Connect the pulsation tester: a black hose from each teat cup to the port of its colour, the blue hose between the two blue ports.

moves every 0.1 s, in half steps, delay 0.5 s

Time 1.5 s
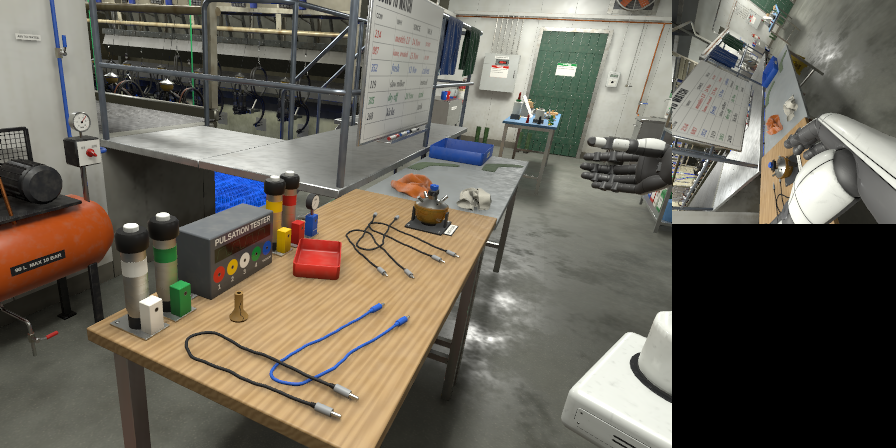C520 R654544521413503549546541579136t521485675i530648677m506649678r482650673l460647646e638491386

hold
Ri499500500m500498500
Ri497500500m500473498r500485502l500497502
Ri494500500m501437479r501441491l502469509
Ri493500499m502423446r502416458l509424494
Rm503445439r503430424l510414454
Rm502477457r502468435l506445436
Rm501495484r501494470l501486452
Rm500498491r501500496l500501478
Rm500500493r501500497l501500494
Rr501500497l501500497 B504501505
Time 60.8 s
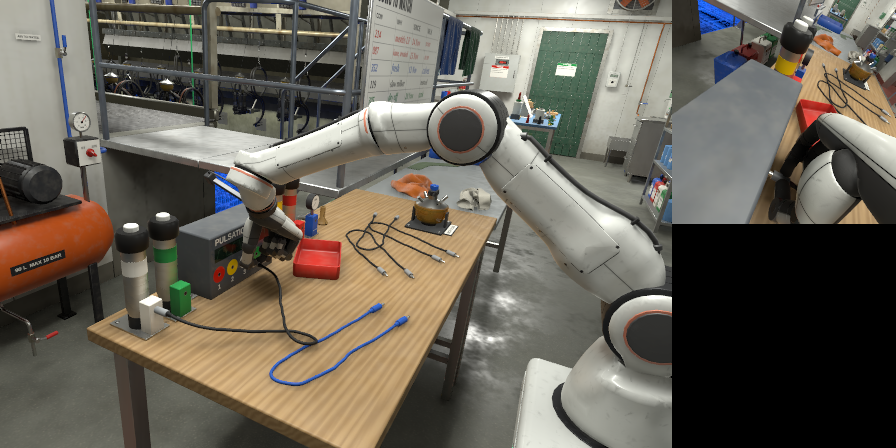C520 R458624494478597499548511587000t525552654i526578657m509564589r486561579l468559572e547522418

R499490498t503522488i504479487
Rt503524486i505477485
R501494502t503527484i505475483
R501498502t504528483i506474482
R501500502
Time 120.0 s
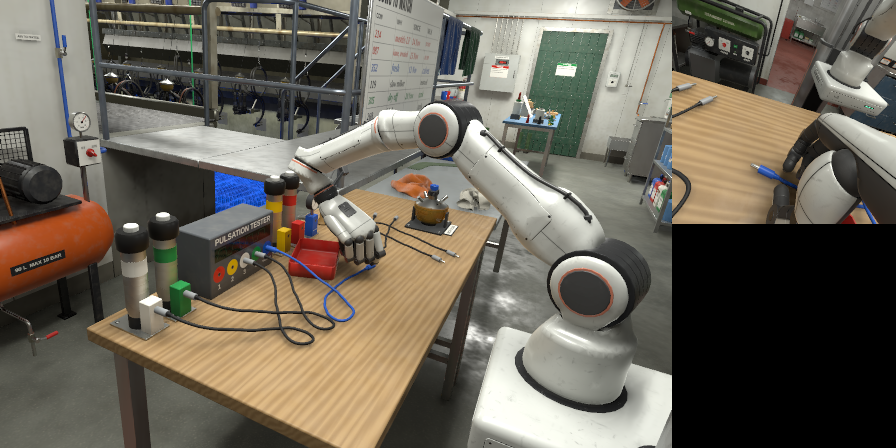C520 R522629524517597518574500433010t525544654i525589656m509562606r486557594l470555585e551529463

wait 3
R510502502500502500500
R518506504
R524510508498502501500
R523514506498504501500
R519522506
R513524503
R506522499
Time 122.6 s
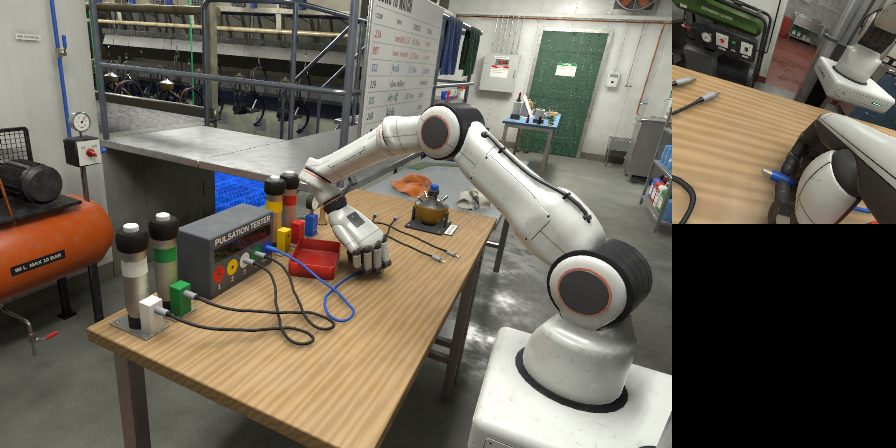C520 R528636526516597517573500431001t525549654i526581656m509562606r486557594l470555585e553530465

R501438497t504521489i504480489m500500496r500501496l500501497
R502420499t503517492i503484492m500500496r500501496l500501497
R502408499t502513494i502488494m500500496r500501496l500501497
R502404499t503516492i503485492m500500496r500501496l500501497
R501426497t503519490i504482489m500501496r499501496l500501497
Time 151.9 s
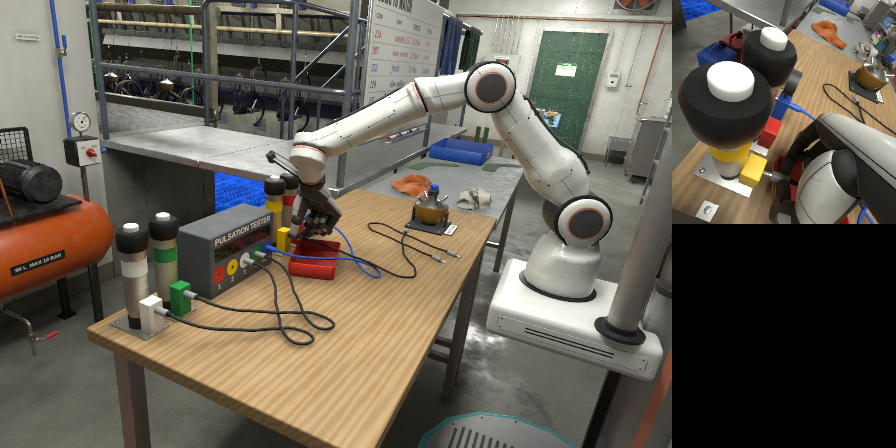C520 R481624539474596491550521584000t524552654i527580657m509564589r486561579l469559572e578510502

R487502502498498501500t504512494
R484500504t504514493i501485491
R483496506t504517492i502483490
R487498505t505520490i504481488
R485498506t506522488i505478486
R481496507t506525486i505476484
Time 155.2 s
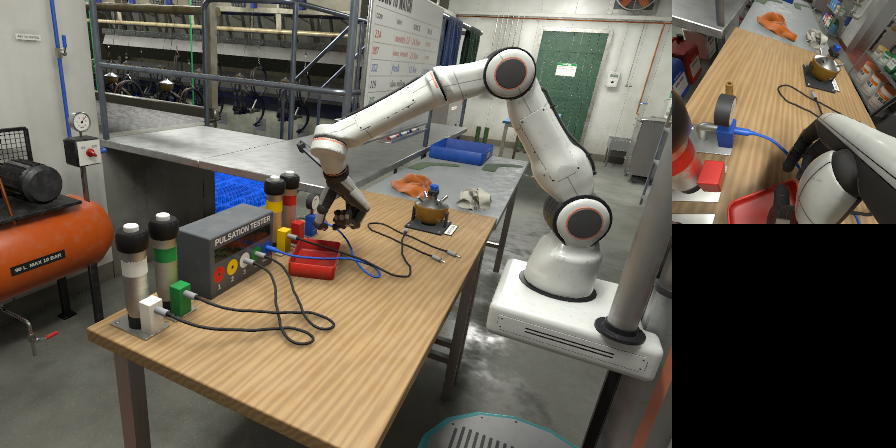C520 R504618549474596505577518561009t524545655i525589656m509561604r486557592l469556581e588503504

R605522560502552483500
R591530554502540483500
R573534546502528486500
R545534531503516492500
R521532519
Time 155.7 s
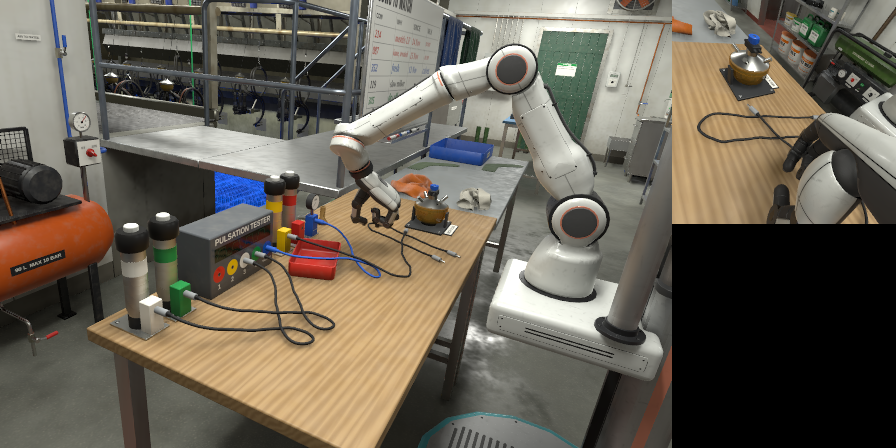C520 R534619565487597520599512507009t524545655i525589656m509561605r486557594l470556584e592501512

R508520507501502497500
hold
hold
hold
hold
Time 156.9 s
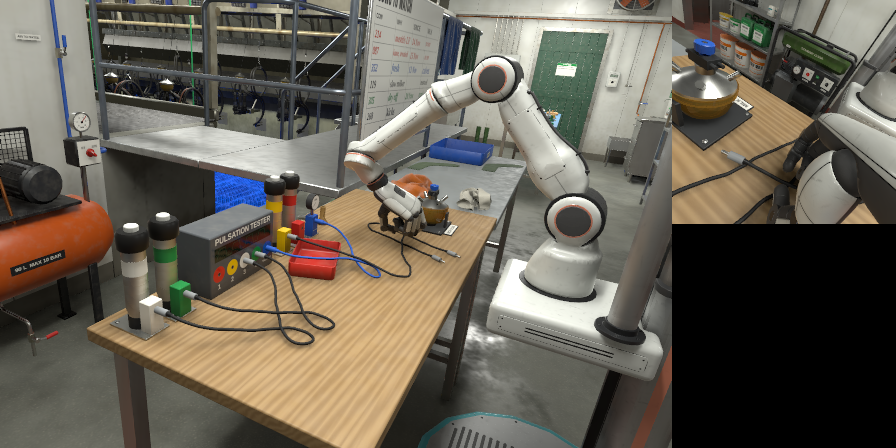C520 R556629579506597523597500475009t524545655i525589656m509561605r486557594l469555585e590507524

R513518520501504502500
R508524512
R505524504
R504518503
R503508501
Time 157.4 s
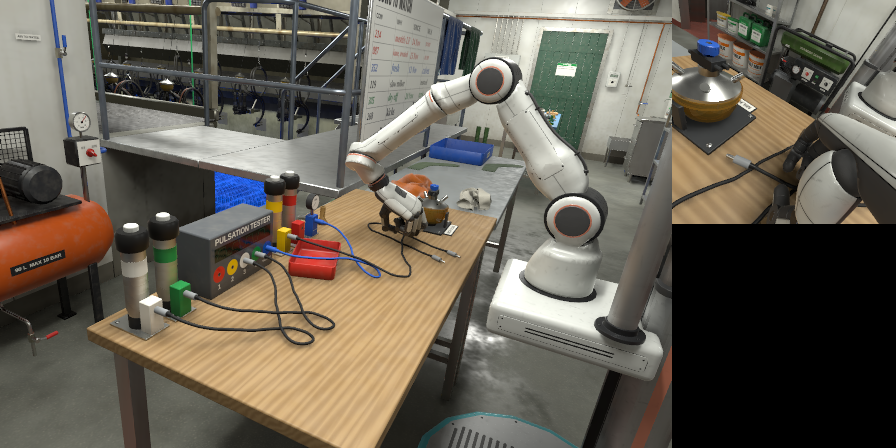C520 R558631583507597523596500472009t524545655i525589656m509561605r486557594l469555585e590508526

hold
Rt501503499i501497499m500501499l501501499
Rt502512495i502488495m500500496r500501497l501501497
Rt503522490i504479489m500499495r500500496l501501496
Rt504526487i505476487m500500495r500500496
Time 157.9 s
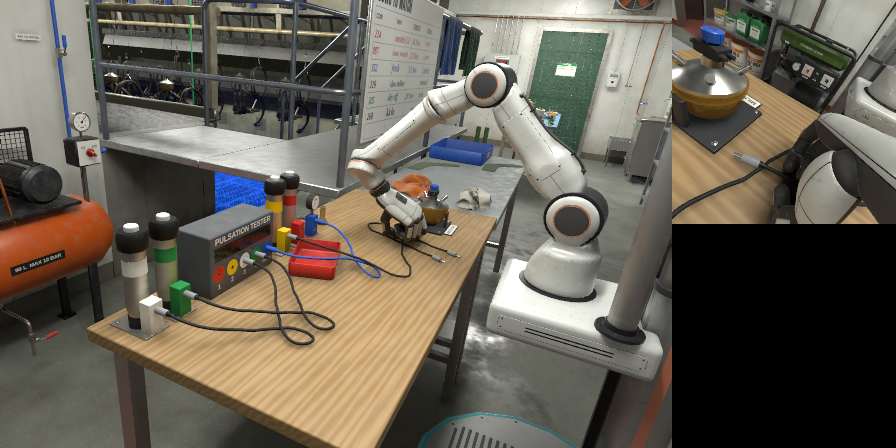C520 R560636585506597523596501471009t524545654i525589656m509561605r486557594l469555585e588510529

Rt502521490i503482491m500500495r500500496l501501496
Rt501516493i502486494m500500495r500500496
Rt501513495i502489496m500500496r500501496l501501497
R502490499t500511496i499490496m500500496r500501496l500501497
R502480499t498508497i496493498m500500496r500501496l500501497
R502470499t499509497i499492497m500500496r499501496l500501497
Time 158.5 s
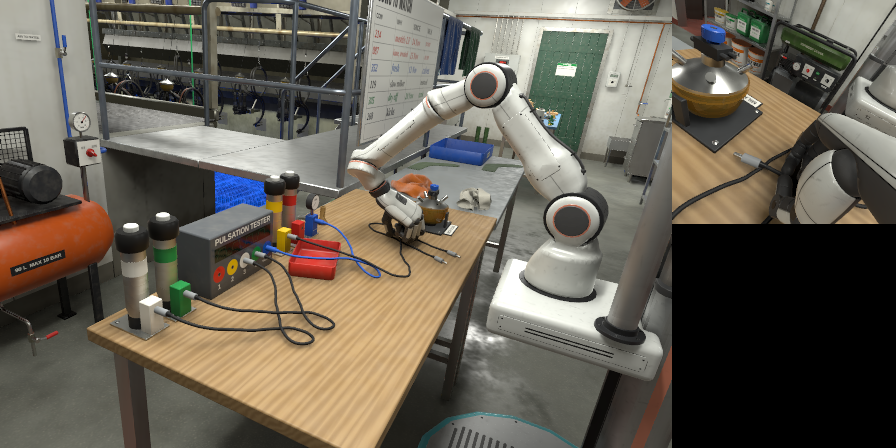C520 R560636586506597523596501471000t526557649i527577651m509561601r486557590l470556581e588511529

R502464499t501510496i501491496m500501496r499501496l500501497
R502458499i501490496l500501497
R500456500m500502498r500502498l500501498
R500466500t501511495m500502499
R502478499t502515493i503487493r500502499
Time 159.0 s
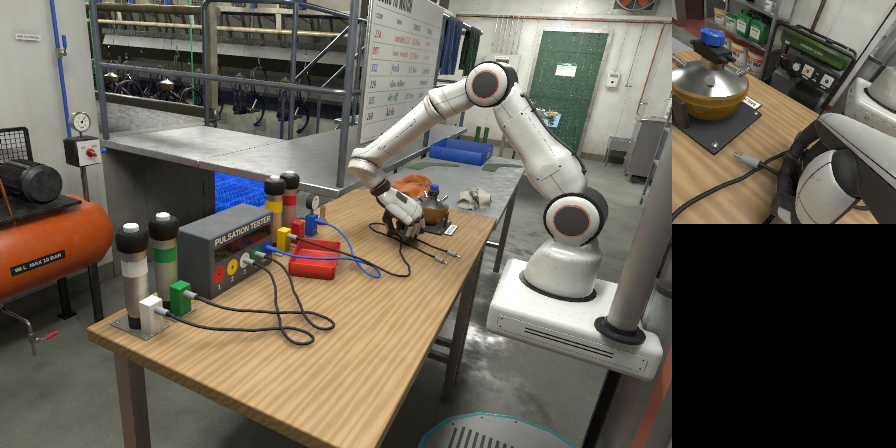C520 R560635585506597523596501471000t526558652i528576654m509561593r486558584l470558576e589510528

R503488501t503518491i504484491
Rt501514493i501487493r499502499
Rt500512494i500488494
hold
Rt502512493
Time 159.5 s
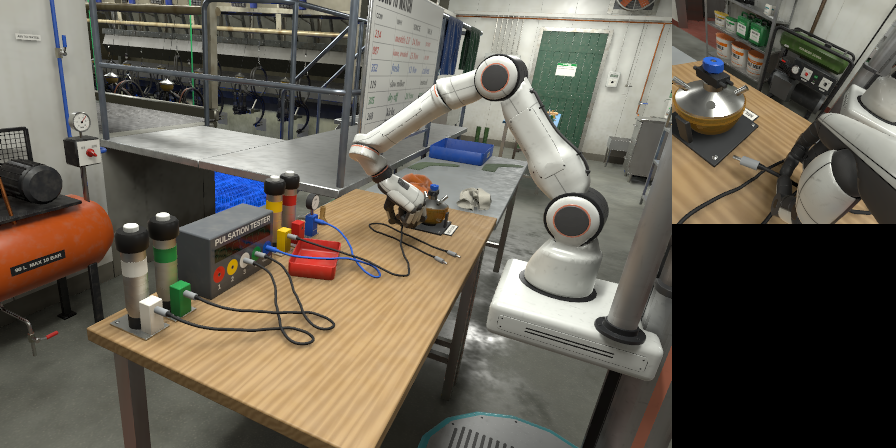C520 R560625585506597523596501471000t525558654i527576655m509563588r486560580l469560572e593506526

Rt502513493
Ri502488493
B500501500
B500507500
B500520500
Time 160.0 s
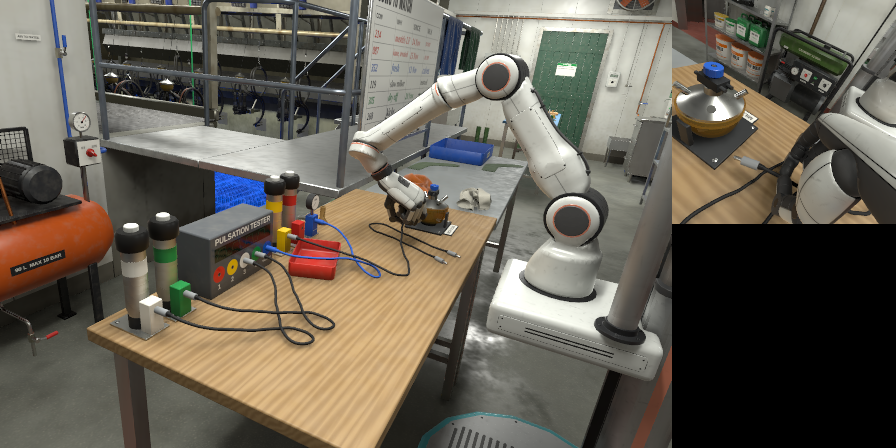C520 R560623586506597523596501471000t525559654i527576656m509564588r485562579l469560572e593506526

B500535500
B500547500
B500556501
B501558501
B501556500
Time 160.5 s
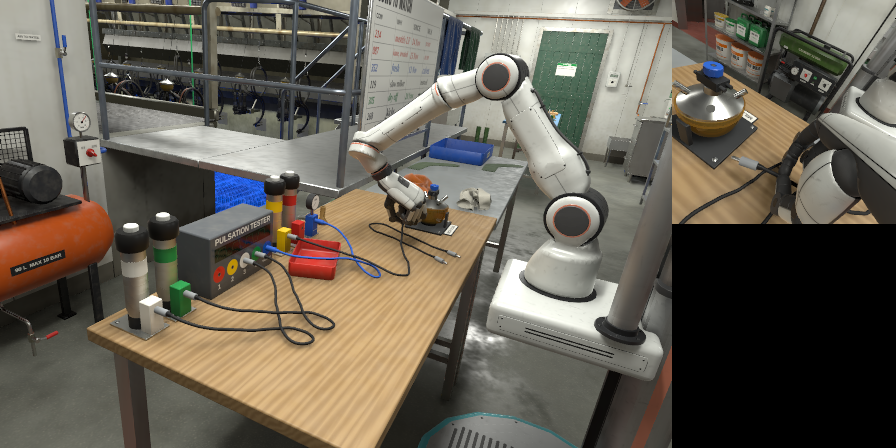C520 R559623585506597523596501471000t526559654i529576656m509564588r485562579l469560572e593506525

B500549500
B500539500
B500524501
hold
R505500504
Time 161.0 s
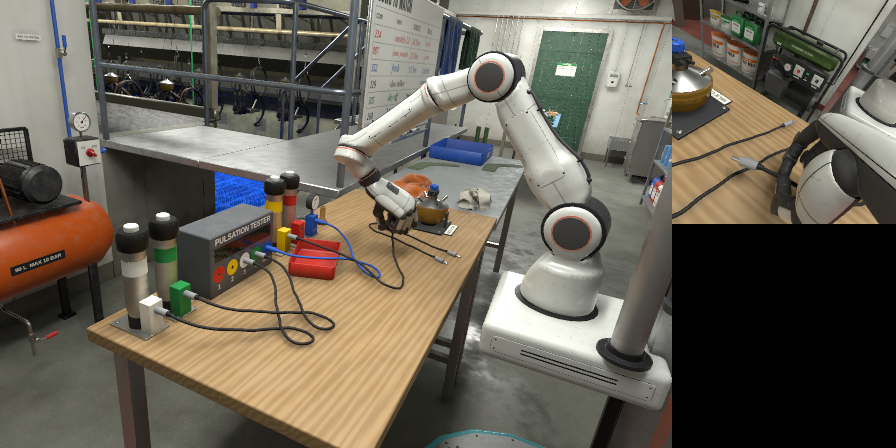C520 R548623562506597523596501472000t526559654i529576656m509564588r485562579l469560572e581506502

hold
hold
hold
hold
hold
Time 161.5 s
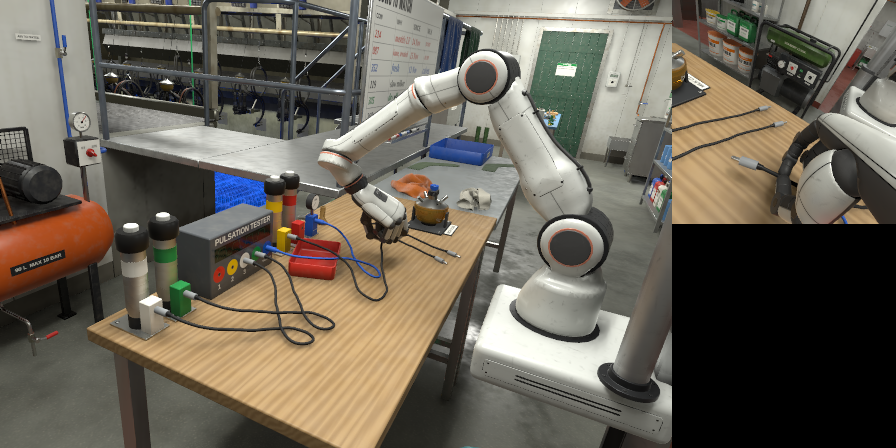C520 R539623546507597524596500472000t526559654i529576656m509564588r485562579l469560572e573506486

R502500499
R502512499
R502528499
R502538499
R502540499
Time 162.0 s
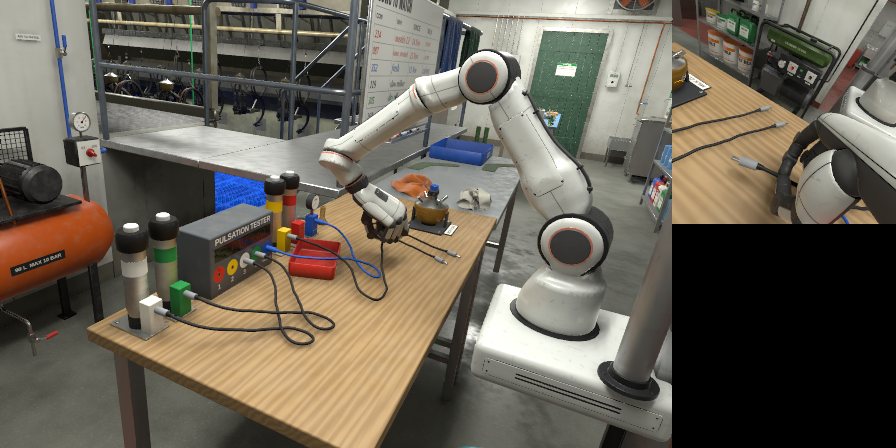C520 R540623547506597523596500472000t526559654i529576656m509564588r485562579l469560572e573506487

R502534499t501516491i501485491
R502528499t501517490i501484490m500500501r500499500
R502514499t501510494i501490494m500499504r500499502l501499502
Rt500496498i499503498m500497510r500497507l502497508
R502498499t499487500i497512500m499500511r501495510l501498508
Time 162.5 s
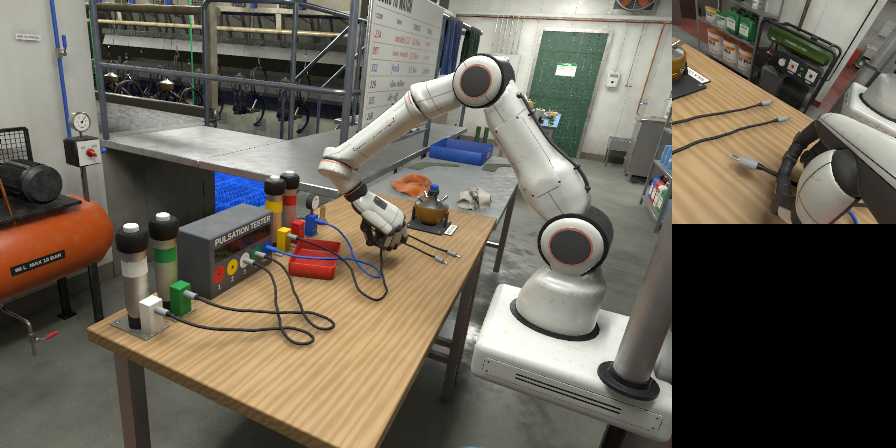C520 R540630547507597523596500471000t526559654i529576656m509564588r485562579l469560572e571508488

Rt499486501i496513501m499500509r500497511l501497509
Rt499489501i497511501m500500508
Rt500496501i499503501m500499505r500501504l500499504
hold
R503496501t500501500
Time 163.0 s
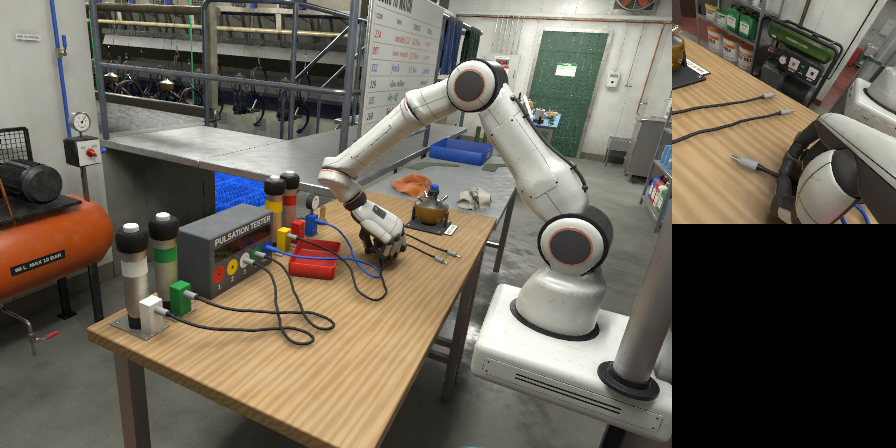C520 R540635547506597523596500472000t525556654i527578655m509562596r486559584l470557577e569510490

R503488505500498500500
R505478509500496500500
R505474515500494500500
R506478520500494500500
R505482522502494499500
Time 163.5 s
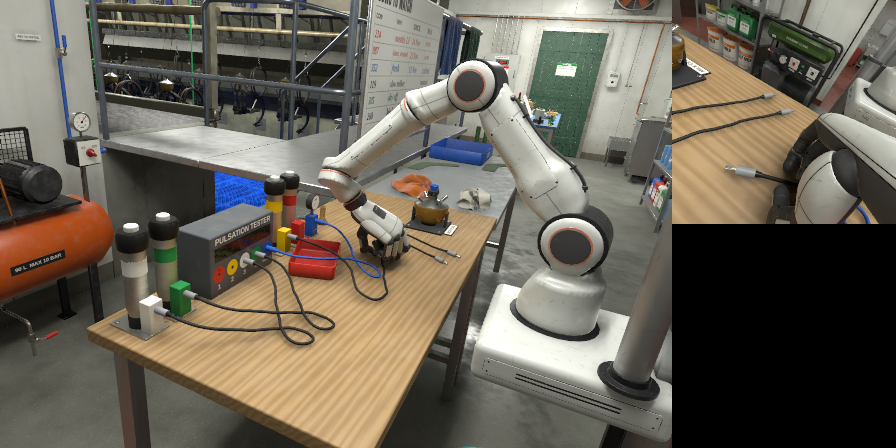C520 R540635547506597523596501472010t524544655i525590657m509562605r486557593l470556584e569510490

R504486521
R504490512500498500500
R503496505
hold
hold
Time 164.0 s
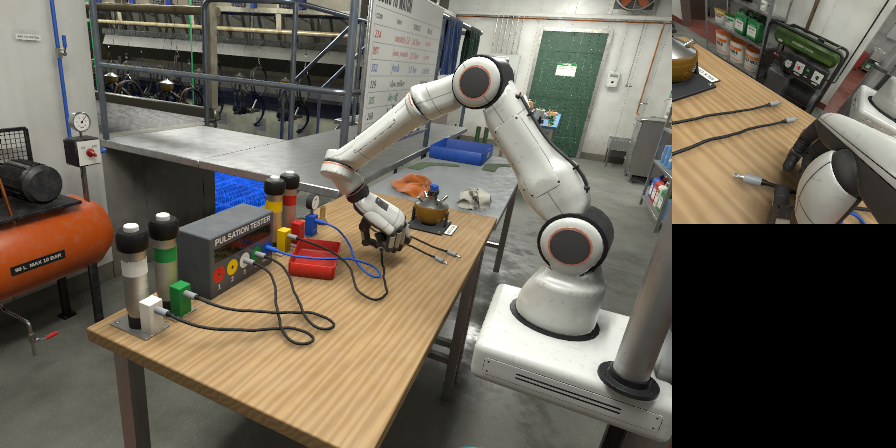C520 R540630551505597523597501476010t524544655i525589657m509562605r486557593l470556585e571508490

R501500502502496499500
R499502507502492499500
R498504510500488500500
R499504512500488500500
R501502511500486500500
R499504512500486500500
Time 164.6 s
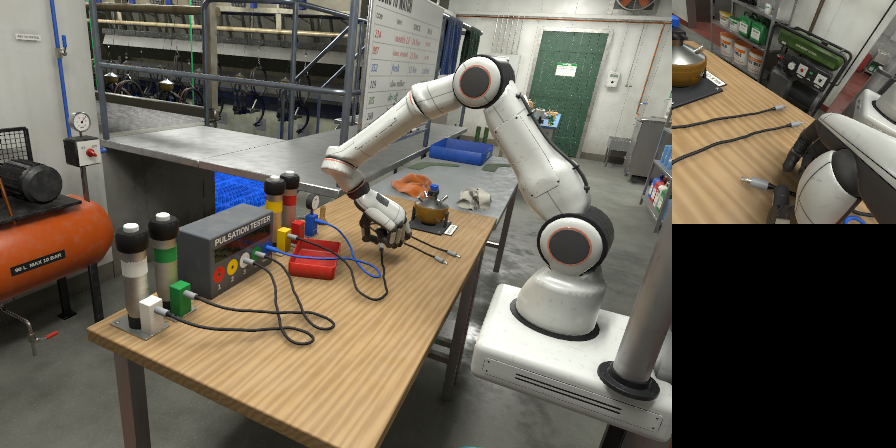C520 R541629553505597523597500478010t524544655i525589657m509562605r486557593l470556585e572508490

R499506512500486500500
R499508512500488500500
R502516508502490499500
R504522507
R503524505501498502500
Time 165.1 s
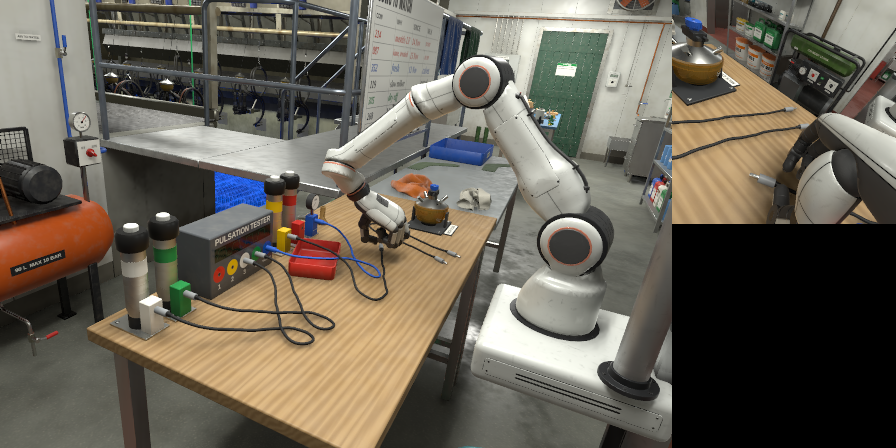C520 R540630556503597524599500488010t524544655i525589657m509562605r486557593l470556585e572508490

R505518504
R504510500
R502504499
hold
Rt500501500i500497500
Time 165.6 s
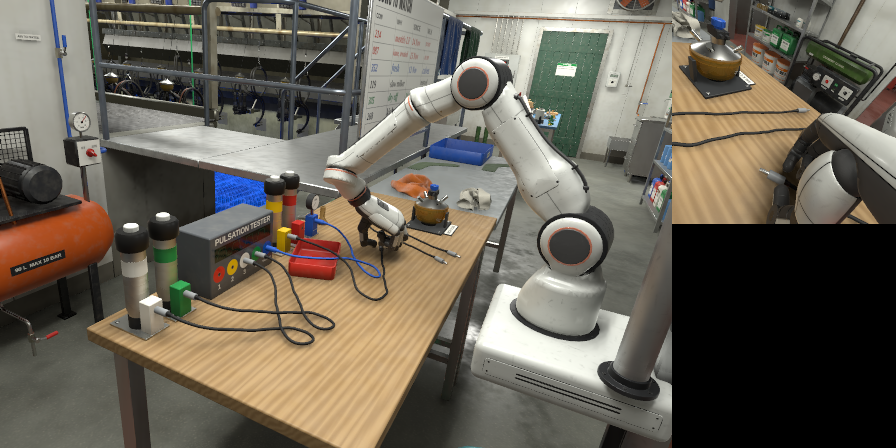C520 R540634559501597524600499498010t524545655i525589657m509562605r486557593l470556585e571509491

Rt500504500i500495500
hold
Ri500496501
Rt500502501i500496501
Rt500502501i500496501
Rt500503500i501495500
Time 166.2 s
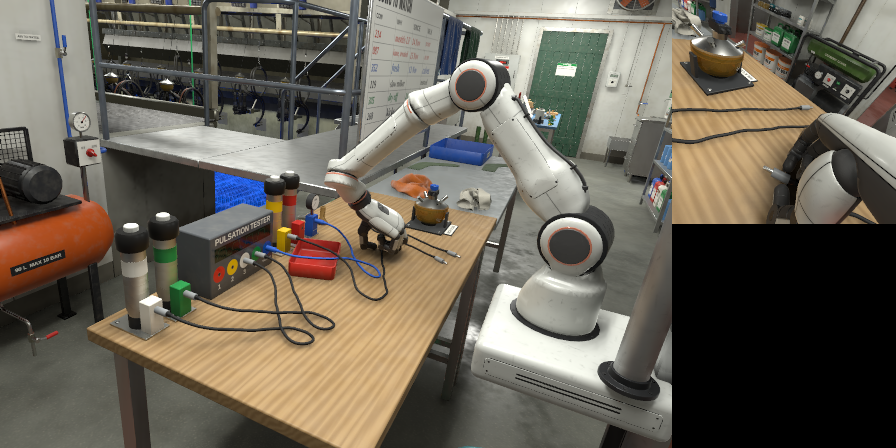C520 R540636560500597525600500498009t524545654i525589656m509562605r486557593l470556585e570510491

Rt500503500i500499500
Rt501504498i501495498l501500499
Rt502515493i503486492m500500496r500501497l501500497
Rt503524487i505476485r500500496l501500496
Rt504526485i505475483m500500495r500500496
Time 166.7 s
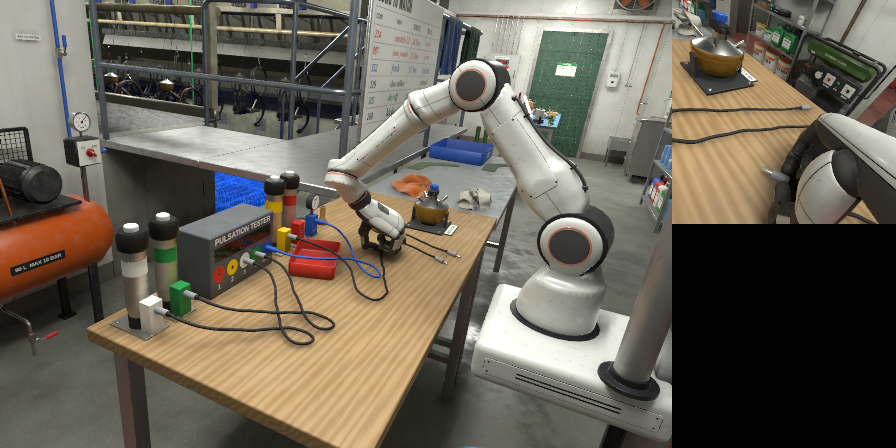C520 R540636560500597525600500498001t524549654i526582657m509562605r486557593l470556585e570510491

R504498498t504527486i505474484m500500495r500500496l501501496
R504484498i505475484r499500496
R502466499t503525487i505476486m500500496r499500496l501501497
R502446499t503521489i504480488m500500496r500501496l500501497
R502432499t502517491i503483490m500500496r500501496l500501497
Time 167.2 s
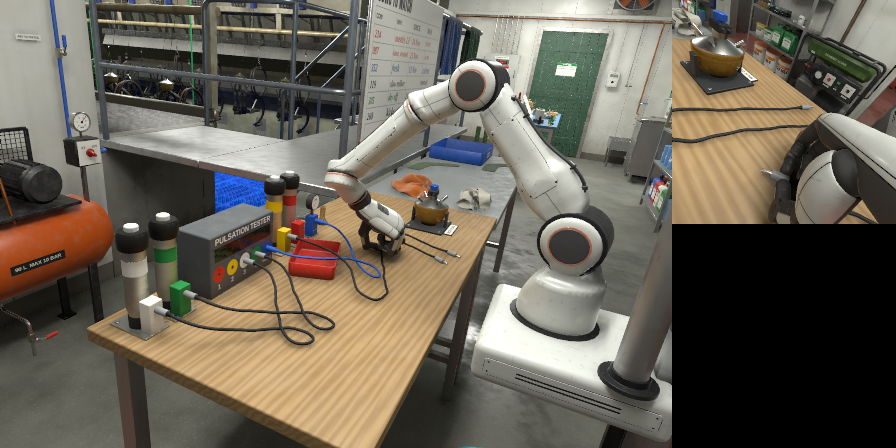C520 R540636560500597525600500498000t525552653i527579655m509562602r486558591l470556582e570510492

R502420499t502513494i502487493m500500496r500501496l500501497
R501418497t502514493i501485492m500500496r500501496l500501497
R501436497t503517491i500483490m500501496l500501497
R500460500t504520489i503480487r499502498
R501482502t505523487i505478485m500502499l500501499
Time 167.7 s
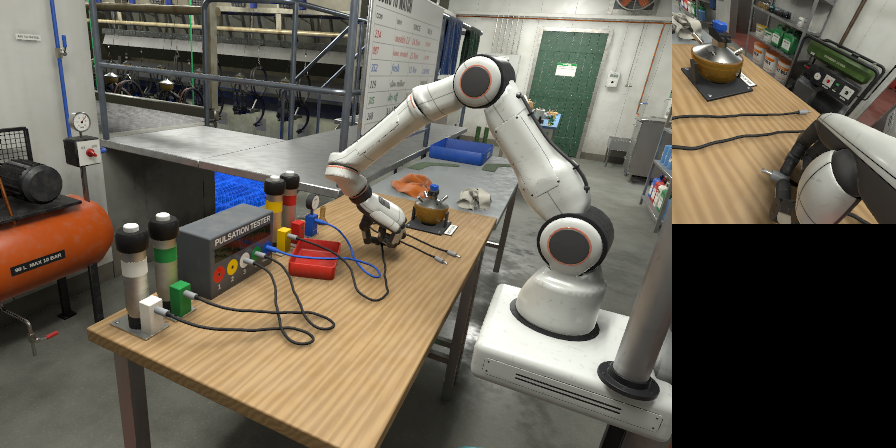C520 R540630560500597524600500498000t524553654i526579656m509562595r486557585l470557577e573507490

R502492499t505526486i506476484r499502499
Rt505527485i506475483
Ri506475483
R501498497t504524486i505476485m500500499r500501499
R493486490500498500500t504520489i505480488m500501497r500502497l500501498
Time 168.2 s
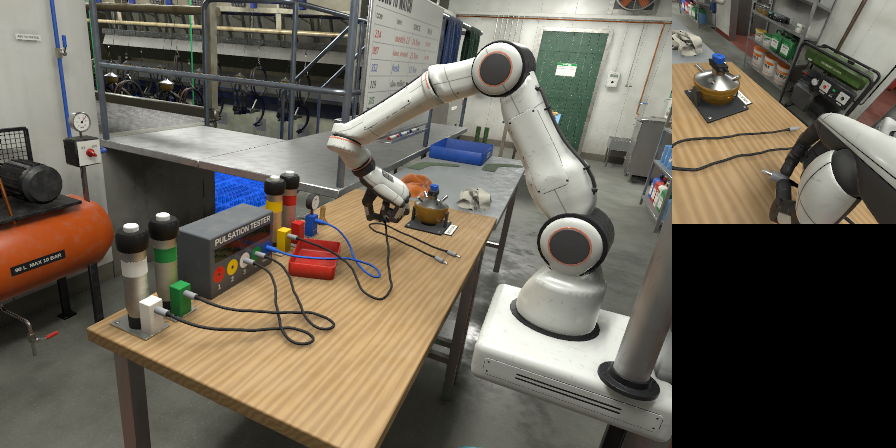C520 R540612559500597524600500498000t524552654i526579656m509563589r486559580l469559572e579501485

R485468479t503516492i503484491m500501496
R473446464501494502500t503512494i503487493m500501498
R462430452501488502500t503513494m500500501r499501500
R453418439502484504500r500500501l501499501
R444412430501480506500t502516492i502484491m500499502r500500502l501499502
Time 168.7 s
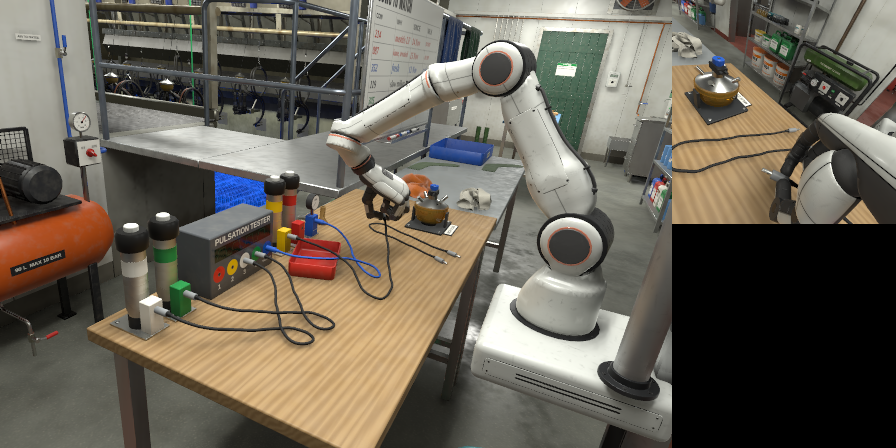C520 R540611559500597524600500498000t524553654i526579656m509564588r486561579l469560572e579501485

R435422421501474506500t503519490i502481488m500499502
R429434413499470507500t504522489i504479487
R424456409497470504500t504524487i505477485
R419472402499466503500t505527484i505475482
R415490400500464500500i506475483
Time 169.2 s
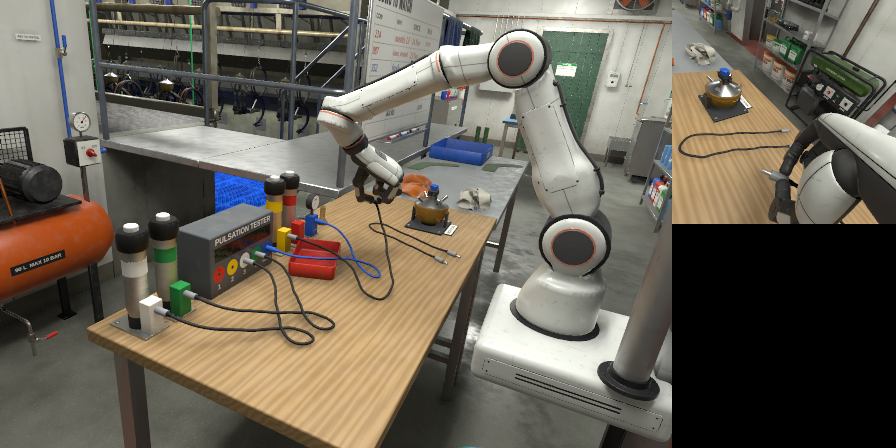C520 R529594547496597526600502509000t525552654i528579656m509565587r486562578l468560570e582497476

R416500401500462500500
R414514402500460500500
R418530405501460497500
R425552410502462495500
R430570419504464494500
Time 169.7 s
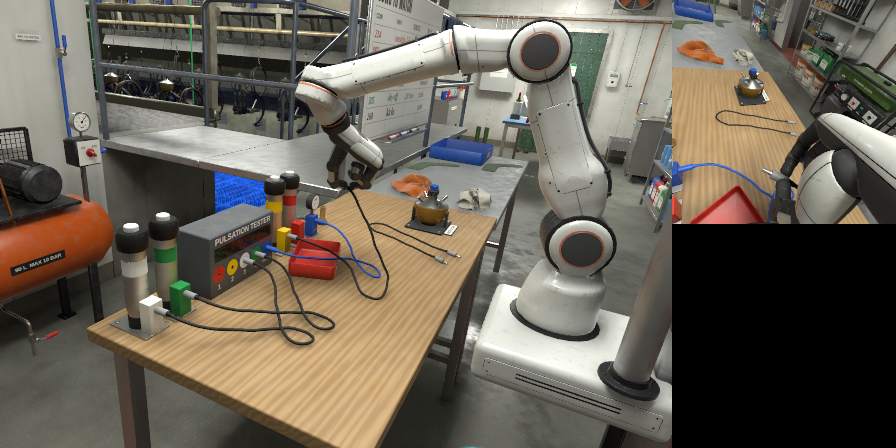C520 R508581523485596523593505536000t525553654i526579656m509564589r486562579l469560572e585493465

R436592427504466491500
R447602440503470489500
R451612444503472489500
R452606450504474494500
R447592466503480496500
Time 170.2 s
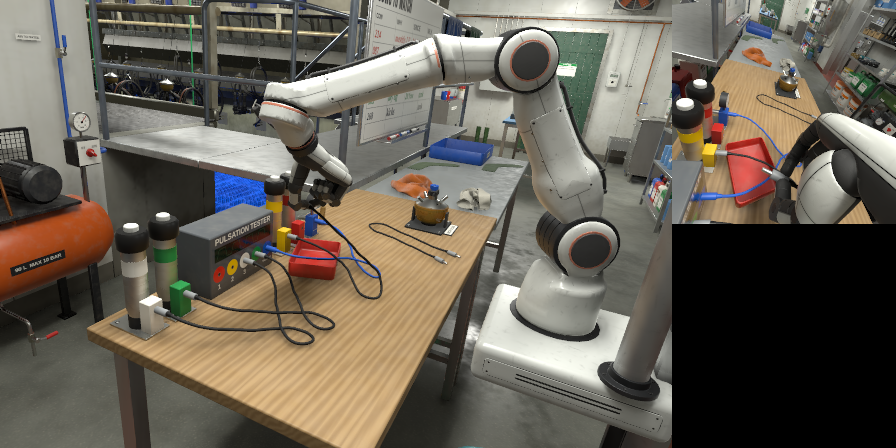C520 R485589497483597519575500567000t525553654i526579656m509564589r486562579l469560572e575497457

R444566491500486500500
R450540508
R463518516
R480504514
hold
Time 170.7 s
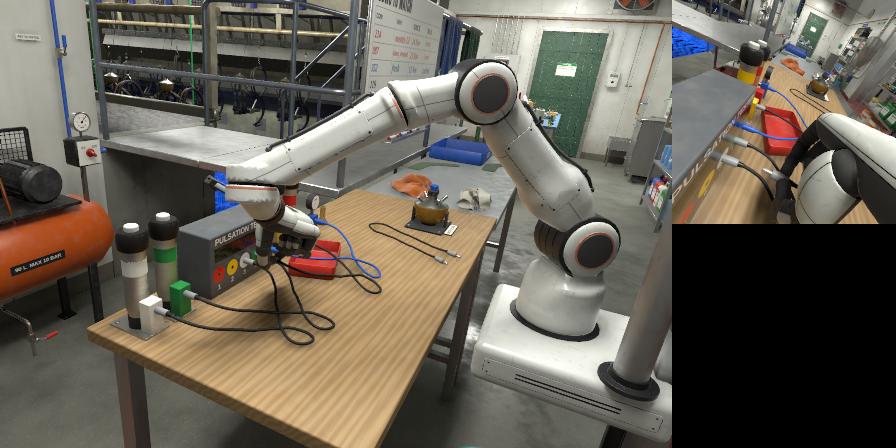C520 R470617481488597520554489583000t525553654i526579656m509564589r486562579l469560572e557511449

Rt504525486i505476484
Rt503521489i504480488m500501499r499500499l500500499
Rt503517491i503483490m500501497r499501497l500501498
Rt503513494i502487493
Rt502511494i499488493m500500499r500501499l501500500
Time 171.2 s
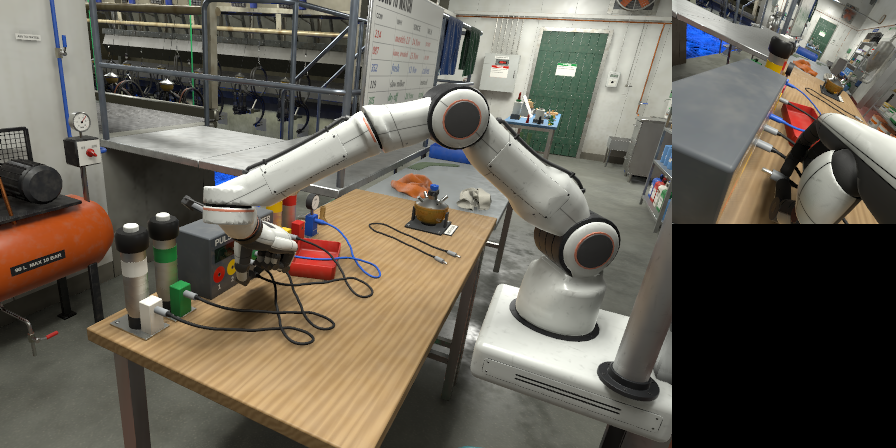C520 R460624482488597519551489585000t525553654i526579656m509564589r486562579l469560572e548521448

R502498504t503512494m500500502r500500501
hold
Ri502489494m500499502r500499501l501499502
hold
hold
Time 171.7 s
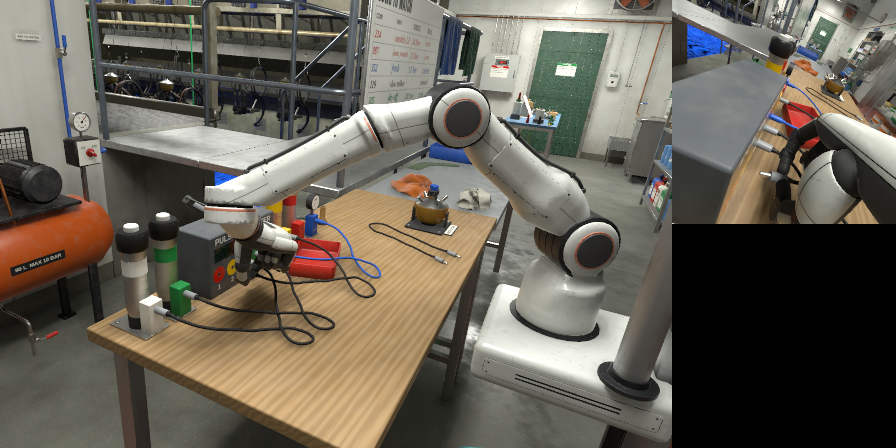C520 R460624482487597519551490586000t524552654i530579656m509565586r485562577l468561570e548521448

hold
R496496505
R486496507
R482496509
R484496508500498500500
R488496506
R491496505
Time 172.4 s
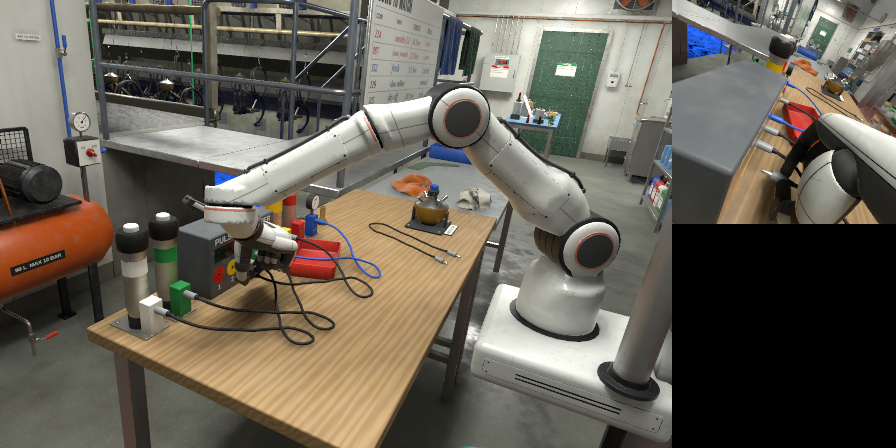C520 R460624483487597519551490586000t525552654i526579656m509564588r486561579l468560572e548521448

R496498505
R497498504
R499498503
hold
R501498502
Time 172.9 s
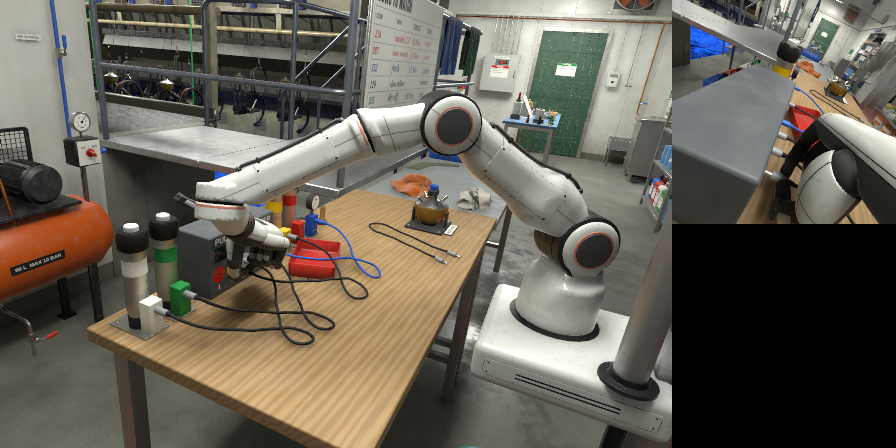C520 R455624484487597519550490586000t525552654i526579656m509564588r486561579l468560572e546524449

hold
hold
hold
R497498504
R492498506
R488496506
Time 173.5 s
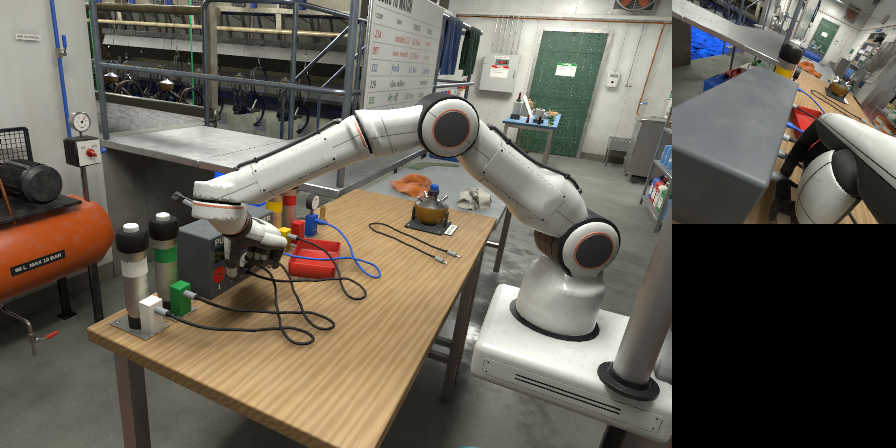C520 R454624485487597519550490586000t525552654i526579656m509564588r486561579l468560572e545525449

R485496505t504515493i503486492
R485498505t504518491i503483490
R485496505500500500500t505521489i504481488
R483494506t505523487i501477485
R480494506t505524486i497475483
R485496506t507525485i503473482
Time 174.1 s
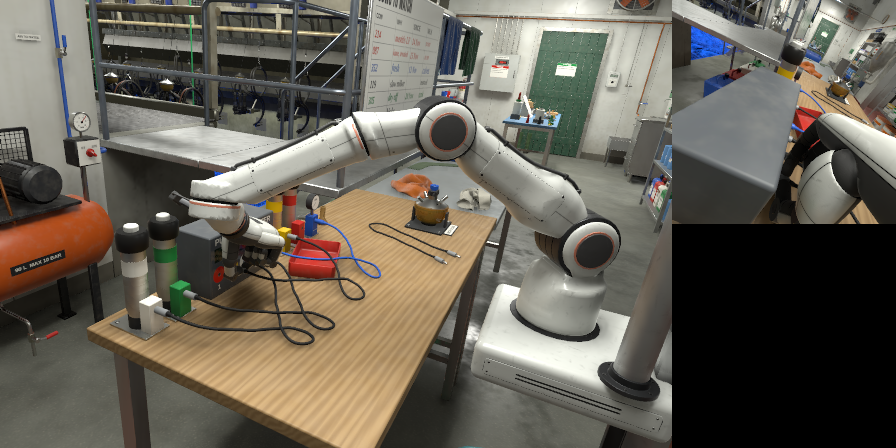C520 R452624486487597519550490586000t524552654i526579656m509564588r486561579l468560572e544527450

R483496506
R483496506i505473482
R483496506
hold
hold
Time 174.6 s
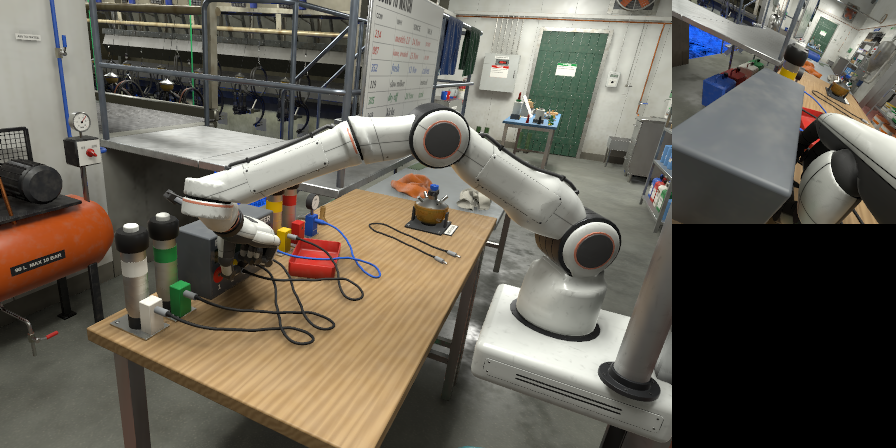C520 R450624486488597519551490585000t520554653i527580656m509564588r486561579l468560572e542530450

hold
R496496502t504513494i502485492
R504496500t500499500i500499500
Ri500501500
Rt500499500i500502500
Rt500498500
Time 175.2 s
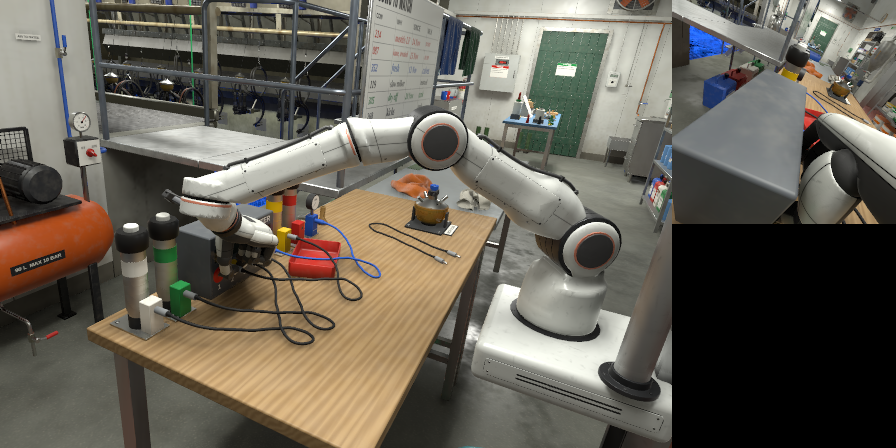C520 R448624487487597519551490585000t520554653i526580657m509564588r486561579l468560572e541531450

R506496499t500497500i500502500
R515484495500498500500t502492500i499507499m500499506r500498505l501498505
R528470493500496500500t503494501i499508499m500497510
R554462504495492496500t504496501i500504500m500498512r500497510l501497508
R574466523489484492500m500500509r500499506l500499505
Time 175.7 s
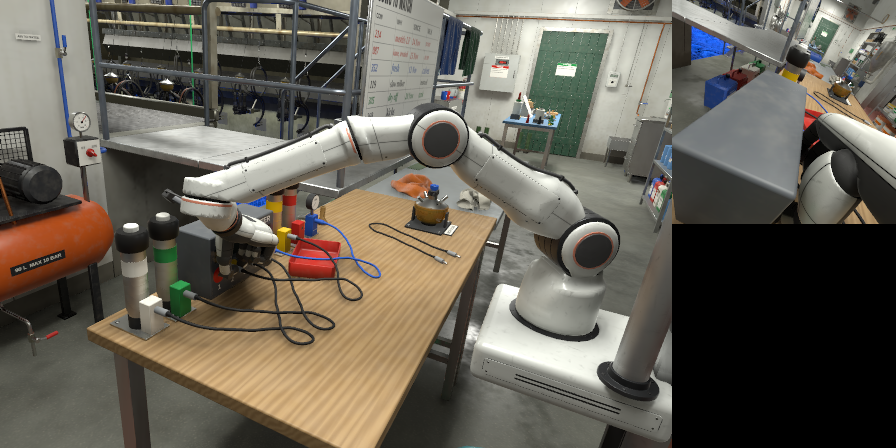C520 R448624487487597519550490586000t519552653i526582657m509564588r486561579l468560572e542530450

R584480545479466486500i500499500m500501506r500500505l500500504
R583494557474450480500m500501504r500500503l501500502
R577500557474444480500r500500503l501500502
R573500555474440484500r500500503l501500502
R570498554477438489500r500499502l501500502
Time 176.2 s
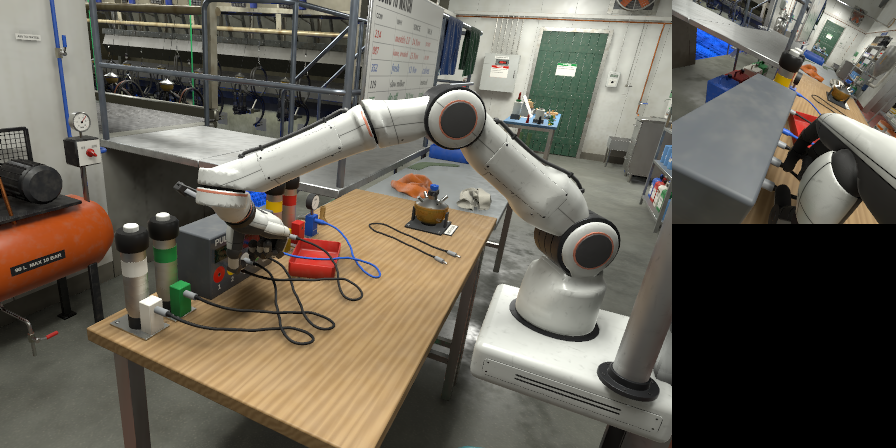C520 R455619486488598518547490588009t522545654i525590656m509561598r486559585l469557577e547522450

R571498551481438494500r500499502
R574498552485436497500l500499501
R576500553489436501500l500499501
R572498549495444503500
R569498543499452503500
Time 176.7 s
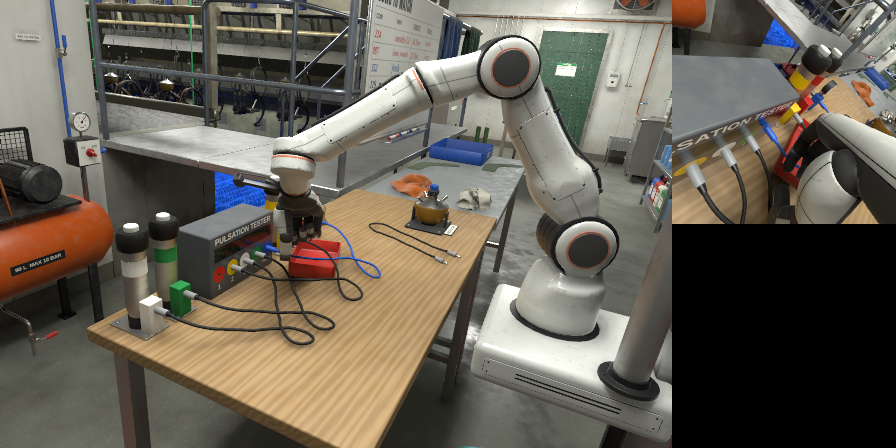C520 R478617499502599490498510599009t524545654i525589656m509562605r486558592l469556583e570501460

R566498541504456503500
R569498543506458499500
R573498546508462498500
R573498546506464495500
R576500547504466491500
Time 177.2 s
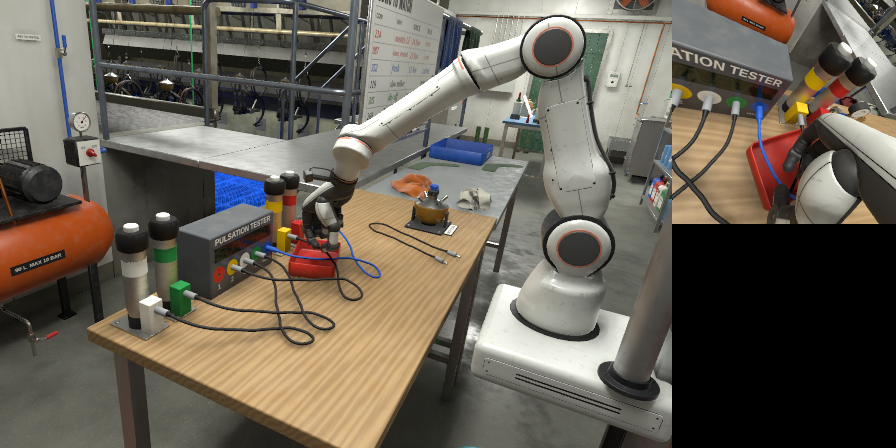C520 R498618512512598483445521581009t524545654i525589656m509562605r486557594l469555585e591491466

R573500546502470490500
R569500543496472488500
R567500544494470488500
R566500545490468489500
R568500546487468491500
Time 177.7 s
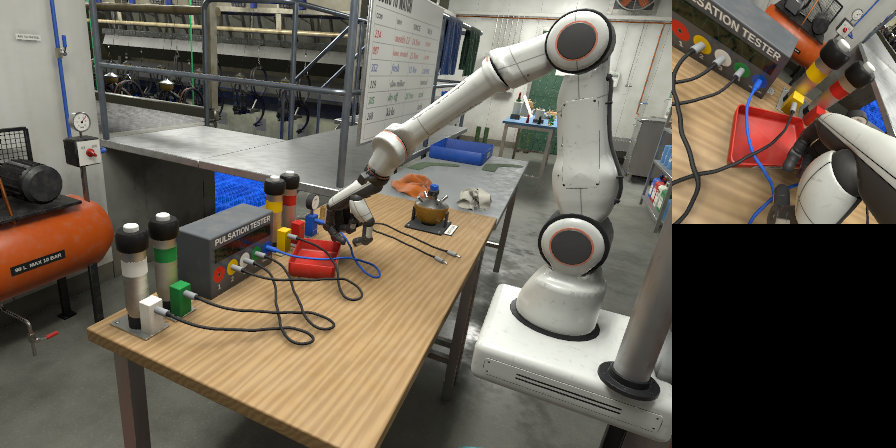C520 R517618524518598493419519556009t524545654i525589656m509562605r486557594l469555585e603488466

R568500546484466495500
R568502546481462498500
R571504547480458501500
R576506549479454506500
R577506550479452508500
